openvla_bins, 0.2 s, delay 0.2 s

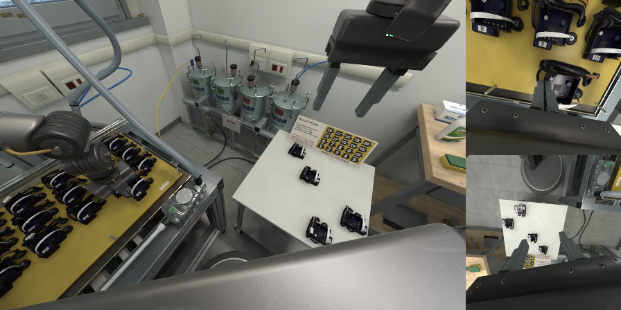R 189 -88 275, 0 63 78, -96 -21 17, 62. L -376 132 556, -8 59 80, 56 -64 53, 2. Base. Head -10 51. Camera 1466, 0 -63 -78

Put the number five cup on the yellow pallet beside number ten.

128 128 128 128 128 128 143 139 120 143 128 128 128 0 128 128 128 128 128
